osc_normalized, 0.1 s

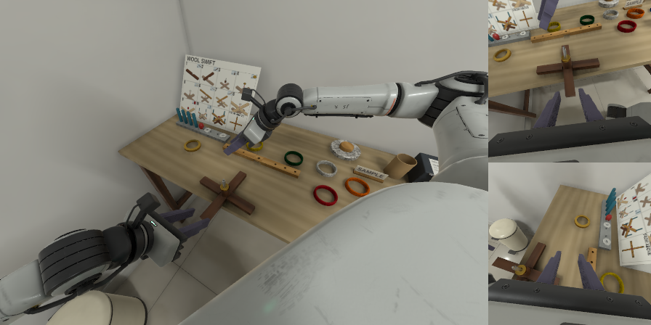R 533 -231 109, 51 38 -77, 59 -81 -1, 43. L 377 -34 49, 29 -60 -74, -90 -43 0, 46. Base. Head -32 47. Camera 138 -42 492, 58 -36 -73, -52 -85 0

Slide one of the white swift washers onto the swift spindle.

[0.126, -0.046, -0.038, 0.002, 0.004, -0.069, 0.32, 0.000, 0.000, 0.000, 0.000, 0.000, 0.000, 0.28, 0.000, 0.000, 0.000, 0.000, 0.000]
